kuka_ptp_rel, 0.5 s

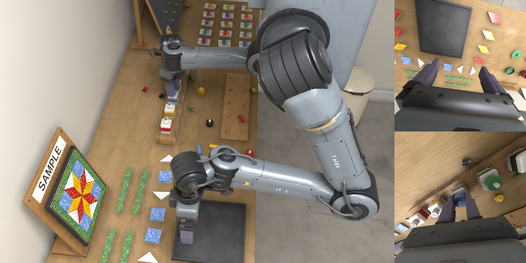R joints -3 -3 3 92 69 -87 129, 363 -319 91, 0 0 -100, -36 -93 0, 27. L joints -36 7 -1 136 28 -101 -23, 220 290 209, 0 0 -100, 0 100 0, 94. Torso joints 695. Base. Camera 146 804 1119, 7 -67 -74, -99 -11 0

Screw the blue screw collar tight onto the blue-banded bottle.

R: PTP_REL {A1 1.09, A2 -0.56, A3 0.23, A4 -1.06, A5 4.64, A6 0.94, A7 13.94}
R: GRIP(44.5)
